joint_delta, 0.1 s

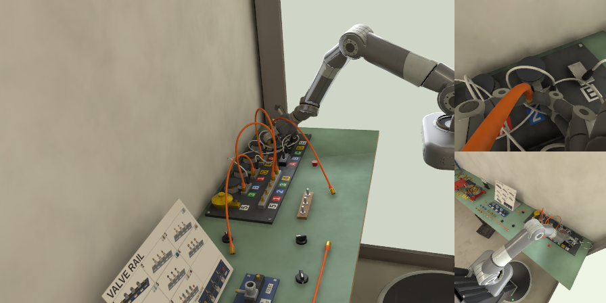R joints 18 61 -10 88 -31 -24 145, 801 -303 74, 72 -18 -67, -39 -90 -18, 9, tips 0 -19 159, 30 127 155, 0 13 162, -30 30 177. Torso joints 878. Base. Camera 273 1548 1019, 33 -82 -46, -94 -32 -12

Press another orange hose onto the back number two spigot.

R501499502500497503501491t500528479i500500500m500458463r500500500 B500500500
